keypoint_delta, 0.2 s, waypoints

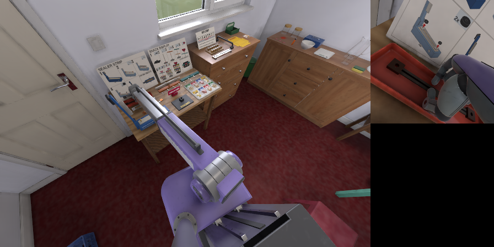R -449 823 789, -3 100 -2, -52 0 85, 0, tips 17 35 104, 19 59 104, 7 32 70, -7 29 64, -17 31 56. Base. Camera 831, 0 84 55, 100 0 0

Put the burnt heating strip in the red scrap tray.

R500501500503499495498499503t500494501i499506502m500500501r500500500l500500501 B500500500
